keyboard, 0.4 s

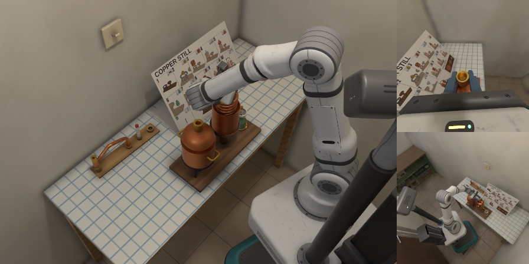R 102 934 887, 43 57 70, 85 0 -52, 25. Base. Camera 1258, 0 80 60, 100 0 0

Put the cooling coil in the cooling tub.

> f50 x7
